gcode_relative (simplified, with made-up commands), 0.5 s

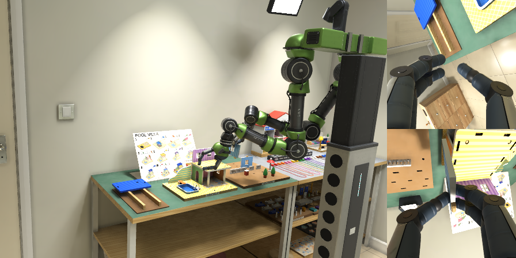R 460 237 244, 51 27 -82, -19 96 19, 0, tips 0 -9 144, 12 8 146, -12 8 146. L 306 573 204, 41 61 -68, -51 -47 -72, 18, tips 0 18 145, 12 -17 147, -12 -17 147. Base. Camera -924 1505 680, 80 -56 -19, -57 -82 5

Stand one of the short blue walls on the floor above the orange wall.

T1 G91 G1 X-0.1 Y-1.4 Z0.3 A0.1 B-0.2 C0.0 S0.0
T1 M100 (thumb) 0.0 -1.0 1.0
T1 M100 (index) 0.0 -1.5 -0.5
T2 G91 G1 X0.1 Y-1.4 Z0.8 A0.0 B0.0 C0.0 S17.5
M100 (base) -0.7 51.9 0.0
